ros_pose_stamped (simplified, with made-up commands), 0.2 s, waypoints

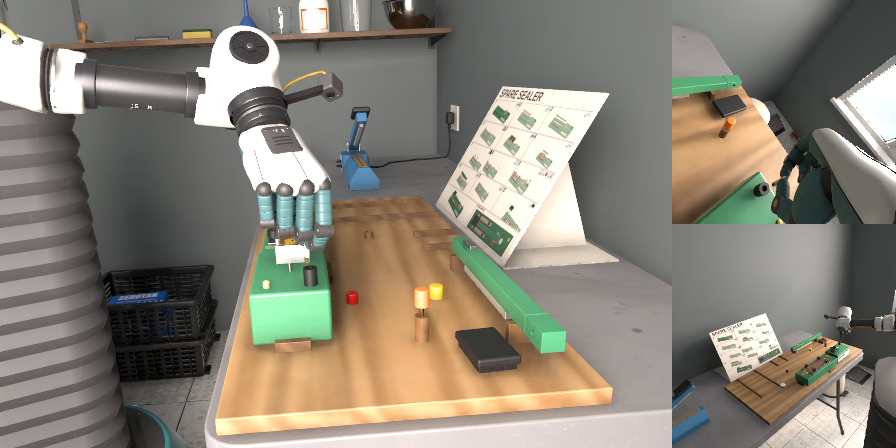R 338 -677 128, 0 0 -100, 3 -100 0, 0, tips 18 37 106, 20 53 108, 6 45 62, -10 43 56, -22 42 51. Base. Camera 121 -1201 315, 42 87 -27, 89 -45 -5
pose: {position: {x: 0.3384, y: -0.6770, z: 0.1278}, orientation: {x: -1.000, y: -0.016, z: 0.001, w: 0.002}}
gripper: {position: 0.0000}
thumb: {thumb_x: 0.0181, thumb_y: 0.0367, thumb_z: 0.1055}
index: {index_x: 0.0196, index_y: 0.0531, index_z: 0.1077}
middle: {middle_x: 0.0063, middle_y: 0.0447, middle_z: 0.0623}
ring: {ring_x: -0.0105, ring_y: 0.0427, ring_z: 0.0560}
little: {little_x: -0.0218, little_y: 0.0416, little_z: 0.0508}
base: {forward: 0.0000, left: 0.0000, turn_left: 0.000}

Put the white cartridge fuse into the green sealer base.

pose: {position: {x: 0.3398, y: -0.6760, z: 0.1264}, orientation: {x: -1.000, y: -0.016, z: -0.001, w: -0.001}}
thumb: {thumb_x: 0.0186, thumb_y: 0.0409, thumb_z: 0.1037}
index: {index_x: 0.0199, index_y: 0.0494, index_z: 0.1051}
middle: {middle_x: 0.0063, middle_y: 0.0447, middle_z: 0.0622}
ring: {ring_x: -0.0102, ring_y: 0.0426, ring_z: 0.0560}
little: {little_x: -0.0212, little_y: 0.0412, little_z: 0.0511}
